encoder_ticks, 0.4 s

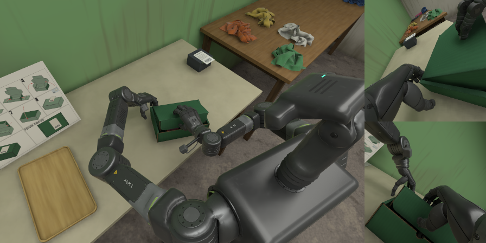R joints 59 20 -91 119 -23 -97 87, 467 5 903, 65 2 -76, 76 2 65, 42, tips 15 17 124, 21 75 125, 5 74 125, -13 70 122, -28 71 109. L joints 68 23 -63 56 96 -60 -42, 607 81 836, -7 -16 -98, -46 88 -11, 62, tips 15 -8 124, 21 -85 125, 4 -86 125, -12 -86 122, -28 -89 109. Torso joints 271. Base. Camera -16 330 1644, 49 -36 -79, -48 -87 10
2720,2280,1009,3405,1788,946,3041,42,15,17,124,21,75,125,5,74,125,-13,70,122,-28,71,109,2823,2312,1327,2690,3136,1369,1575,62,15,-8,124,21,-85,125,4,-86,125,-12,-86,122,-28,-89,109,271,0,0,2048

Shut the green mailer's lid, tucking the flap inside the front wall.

2716,2281,1004,3399,1778,950,3045,29,16,19,124,21,73,125,4,74,125,-13,71,122,-28,71,109,2823,2311,1327,2688,3136,1368,1574,62,15,-8,124,21,-85,125,4,-85,125,-12,-86,122,-28,-90,109,271,0,0,2048
